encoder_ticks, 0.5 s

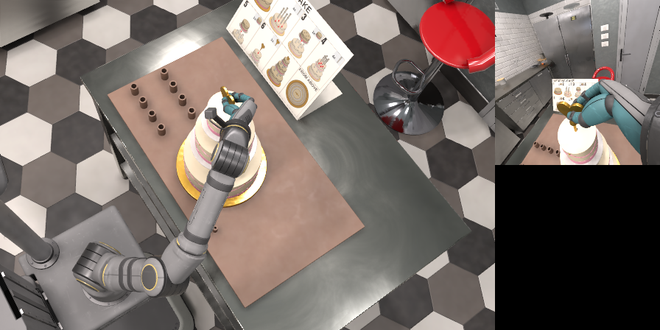R joints 59 49 121 66 140 -68 -125, 499 110 476, -1 82 -57, 100 -2 -4, 1, tips 13 31 104, 17 45 105, 3 46 105. Torso joints 537. Base. Camera 123 -376 1570, 27 28 -92, 83 -55 8
2723,2604,3419,2796,3646,1269,626,1,13,31,104,17,45,105,3,46,105,537,0,0,2048

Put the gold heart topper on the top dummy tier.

2720,2601,3371,2856,3645,1346,655,0,14,43,99,16,36,101,4,42,103,538,0,0,2048
